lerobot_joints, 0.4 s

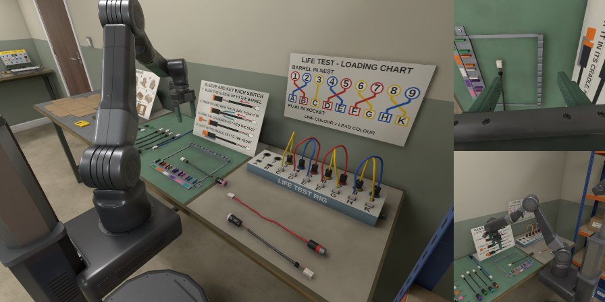R joints -36 43 74 -5 70 -55, 538 248 173, -4 -14 -99, 100 5 -5, 80. Torso joints 466. Base. Camera -143 -591 605, 65 57 -51, 65 -76 -2
{"j1.pos": -36.4, "j2.pos": 42.7, "j3.pos": 74.0, "j4.pos": -5.3, "j5.pos": 70.2, "j6.pos": -54.7, "grip.pos": 73, "t1.pos": 466.4, "forward.pos": 0.0, "left.pos": 0.0, "turn_left.pos": 0.0}

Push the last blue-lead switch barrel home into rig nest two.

{"j1.pos": -45.8, "j2.pos": 57.5, "j3.pos": 54.7, "j4.pos": -21.8, "j5.pos": 79.1, "j6.pos": -66.7, "grip.pos": 73, "t1.pos": 466.4, "forward.pos": -0.1, "left.pos": -0.3, "turn_left.pos": 0.0}
